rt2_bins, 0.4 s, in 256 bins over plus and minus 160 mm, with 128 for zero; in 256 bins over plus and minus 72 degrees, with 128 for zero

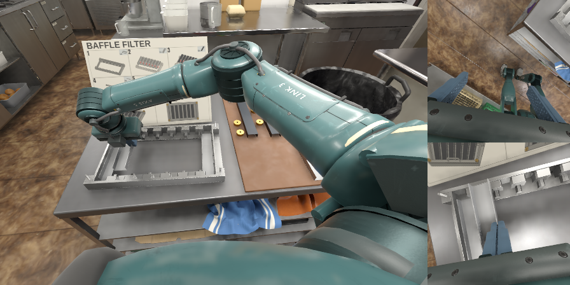R 581 -27 62, 35 -17 -92, -44 -90 0, 1. L 337 277 239, 0 1 -100, 0 -100 -1, 110. Base. Head -30 46. Camera 99 -40 488, 60 -35 -72, -50 -87 0

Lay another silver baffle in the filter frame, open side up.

0 123 131 117 127 125 128 254 128 128 128 128 128 128 0 128 128 128 128 128
